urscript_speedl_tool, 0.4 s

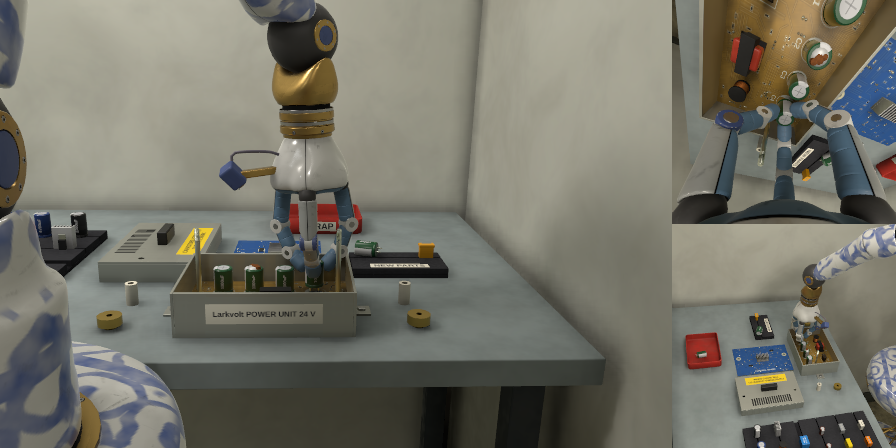R -21 222 641, 6 100 2, 4 -2 100, 15, tips 0 -14 146, 14 8 146, -14 8 146. Base. Camera 274, 0 26 96, 100 -2 0

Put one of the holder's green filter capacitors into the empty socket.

speedl(in_tool([0.001, 0.000, 0.028, 0.00, 0.00, 0.00]), a=5)
rq_move(229)
set_thumb([0.000, 0.000, 0.000])
set_index([0.000, 0.000, 0.000])
set_middle([0.000, 0.000, 0.000])
set_base([0.000, 0.000, 0.000])
